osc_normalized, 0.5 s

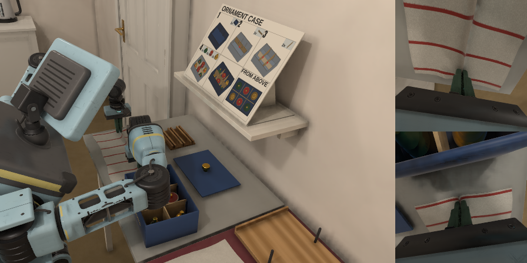R 496 65 800, 1 0 -100, -100 2 -1, 3. L 497 397 801, 0 0 -100, -100 1 0, 3. Base. Camera 197 -871 1587, 42 74 -52, 89 -46 7

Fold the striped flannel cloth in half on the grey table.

[-0.005, 0.032, 0.541, 0.000, 0.000, 0.000, 0.90, 0.000, 0.005, 0.541, 0.000, 0.000, 0.000, 0.90, 0.000, 0.000, 0.000]
